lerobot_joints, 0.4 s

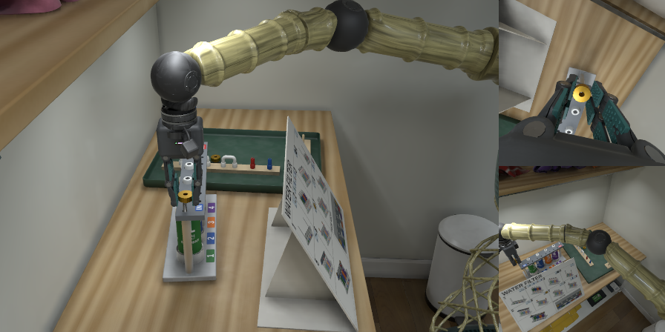R joints 105 -4 73 47 -67 -88 -44, 920 180 1031, -1 1 -100, 100 3 -1, 27. Torso joints 596. Base. Camera 814 1047 1557, -2 -88 -48, -100 2 0
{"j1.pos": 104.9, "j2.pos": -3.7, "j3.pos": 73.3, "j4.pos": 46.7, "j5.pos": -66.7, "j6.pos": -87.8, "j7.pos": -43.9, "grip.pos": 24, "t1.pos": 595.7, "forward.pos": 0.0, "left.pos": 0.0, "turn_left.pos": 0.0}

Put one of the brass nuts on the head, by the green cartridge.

{"j1.pos": 104.7, "j2.pos": -3.4, "j3.pos": 73.0, "j4.pos": 47.3, "j5.pos": -66.8, "j6.pos": -87.3, "j7.pos": -43.7, "grip.pos": 0, "t1.pos": 595.8, "forward.pos": -0.2, "left.pos": 0.0, "turn_left.pos": 0.0}
